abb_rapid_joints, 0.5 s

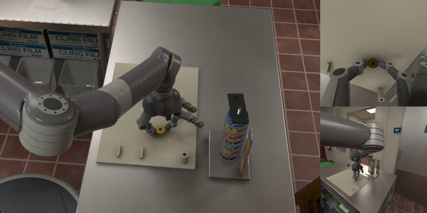R joints 67 93 69 100 107 -83 -117, 569 -162 34, 0 1 -100, 100 -9 0, 27, tips 0 -28 176, 30 120 161, 0 22 178, -30 120 161. Torso joints 982. Base. Camera 233 -884 1137, 26 57 -78, 91 -41 1
MoveAbsJ [66.9,93.4,68.8,99.6,106.8,-82.5,-116.8], vmax, fine, tool0;
g_MoveTo 26.7;
Set_thumb [0.0,-27.5,175.6];
Set_index [30.3,119.7,161.2];
Set_middle [0.0,22.4,177.7];
Set_ring [-30.3,119.6,161.2];
Set_torso [982.5];
Set_base [0.0,0.0,0.0];

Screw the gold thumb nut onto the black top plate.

MoveAbsJ [67.8,88.7,71.6,102.4,112.3,-85.0,-115.7], vmax, fine, tool0;
g_MoveTo 11.7;
Set_thumb [0.0,-18.5,173.6];
Set_index [30.3,105.0,171.3];
Set_middle [0.0,9.4,173.7];
Set_ring [-30.3,104.6,171.4];
